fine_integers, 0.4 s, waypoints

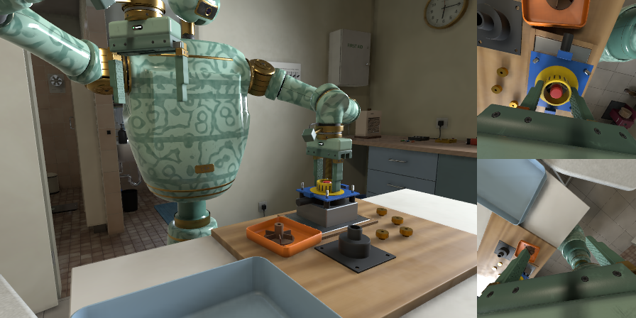R 413 -190 337, 0 0 -100, -64 -77 0, 110. L 396 243 115, 1 -1 -100, -100 -3 -1, 51. Base. Camera 946 -285 309, -88 44 -17, 45 89 -2
41292,-19043,33711,29521,-10696,67,11000,39575,24303,11540,-22552,21866,-191,5080,0,0,0

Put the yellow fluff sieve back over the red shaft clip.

41332,-19015,33724,29517,-10694,64,11000,39583,24340,11496,-22552,21868,-185,6580,-12,1,2
